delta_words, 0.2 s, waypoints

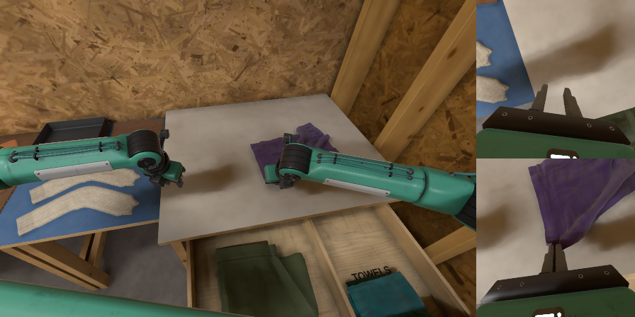R 129 572 430, -4 91 42, 99 -1 13, 3. L -207 557 409, 7 97 24, 97 0 -26, 33. Base. Head 7 47. Camera 778, 0 73 68, 100 0 0

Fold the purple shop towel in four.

R left 28 down 3 near 31 tipnear 1 ccw 4 open 3 L right 1 tipaway 0 B500500500
